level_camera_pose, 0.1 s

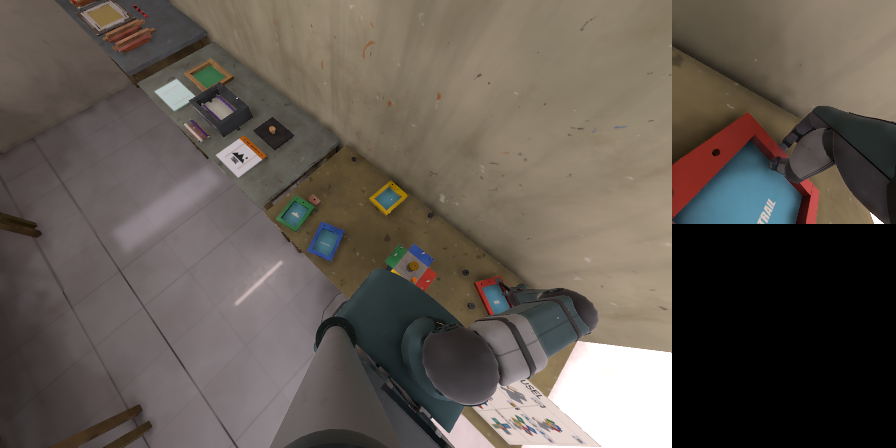R 786 1074 79, 2 100 -7, 94 0 34, 3, tips 16 34 124, 16 60 125, 7 45 63. Base. Camera 1892, 0 93 36, 100 0 0
R697768270502600493594500534003t500500500i500500500m500500500 B500500500

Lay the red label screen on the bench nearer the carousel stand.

R695768271507599486589500546000t505537481i508464479
